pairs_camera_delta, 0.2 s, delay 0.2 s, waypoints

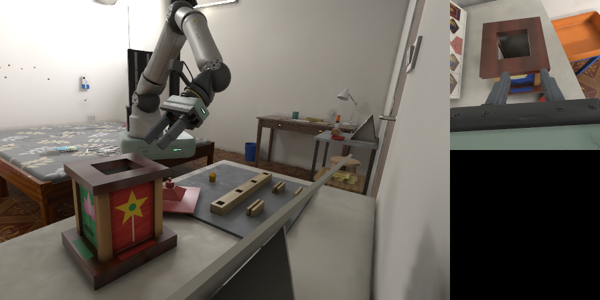R -149 -21 511, -57 73 -37, -72 -23 65, 46. Base. Camera 320, 7 -97 -25

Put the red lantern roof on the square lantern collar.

position x=+3 y=+17 z=+90 rotation rx=+0.1 ry=-2.4 rz=-0.6 | base forward=+0 left=+0 turn_left=+0.0
